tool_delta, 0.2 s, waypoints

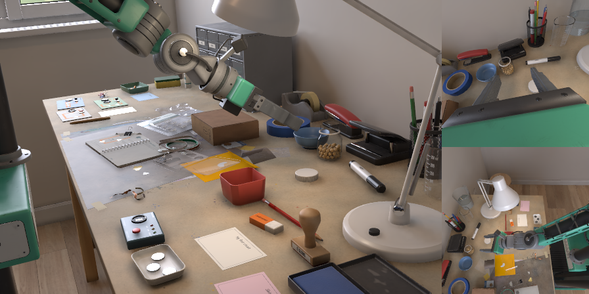R 114 288 980, 79 58 20, 25 0 -97, 72. Camera 403, -2 33 94, 100 7 0

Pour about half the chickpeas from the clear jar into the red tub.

R504469536501500500500
